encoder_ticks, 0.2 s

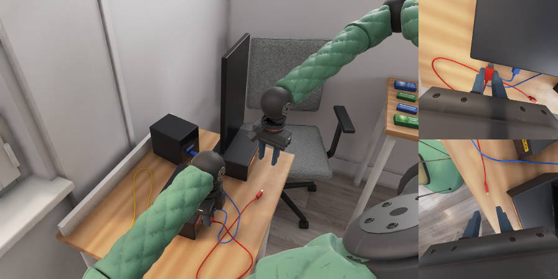R joints 90 41 -113 127 75 -72 -16, 564 -101 920, 0 0 -100, 97 25 0, 35. L joints 42 47 -69 125 55 -94 -78, 546 153 836, 0 -1 -100, 51 -86 1, 16. Torso joints 763. Base. Camera 89 499 1596, 62 -47 -63, -61 -79 -1
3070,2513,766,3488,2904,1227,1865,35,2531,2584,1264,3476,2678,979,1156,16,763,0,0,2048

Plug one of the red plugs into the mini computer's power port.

3070,2513,766,3488,2904,1227,1865,35,2522,2581,1255,3460,2670,992,1143,0,763,0,0,2048
